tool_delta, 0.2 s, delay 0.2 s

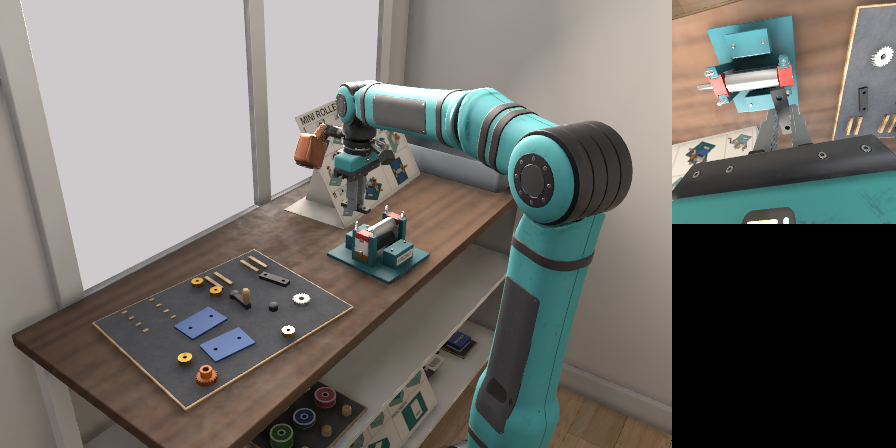R 52 592 1201, -1 100 -1, -58 -1 -82, 17. Camera 740, 1 47 88, 100 -2 0

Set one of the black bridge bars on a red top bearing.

R541411504502501512484
